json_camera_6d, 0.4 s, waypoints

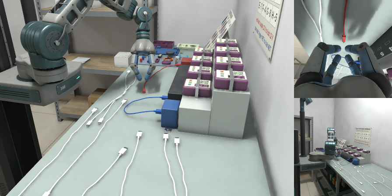R -16 -93 1115, 0 100 1, 70 0 -71, 24, tips 0 -21 158, 21 0 158, 0 22 157, -22 0 157. Base. Camera 1276, -1 -90 -44
{"arm": {"position": [-0.016, -0.093, 1.115], "rotation": [0.710, -0.010, 0.705, 0.705, 0.003, -0.710], "gripper": 0.024, "thumb": [0.000, -0.021, 0.158], "index": [0.021, 0.000, 0.158], "middle": [0.000, 0.022, 0.157], "ring": [-0.022, 0.000, 0.157]}, "base": [0.000, 0.000, 0.000]}

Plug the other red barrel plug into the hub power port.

{"arm": {"position": [-0.011, -0.052, 1.134], "rotation": [0.697, 0.027, 0.716, 0.715, 0.044, -0.698], "gripper": 0.024, "thumb": [0.000, -0.021, 0.158], "index": [0.022, 0.000, 0.158], "middle": [0.000, 0.021, 0.158], "ring": [-0.021, 0.000, 0.158]}, "base": [0.000, 0.000, 0.000]}
